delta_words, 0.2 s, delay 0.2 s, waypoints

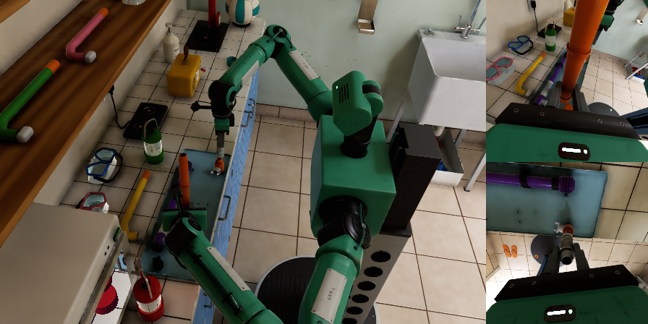R -32 978 1140, -1 100 -1, -11 1 99, 27. L -117 898 757, -9 49 86, 99 1 10, 22. Camera 2022, 3 69 73, 100 -5 0

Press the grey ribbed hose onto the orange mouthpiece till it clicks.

R away 1 cw 1 close 27 L up 9 near 6 tipaway 4 ccw 1 close 22
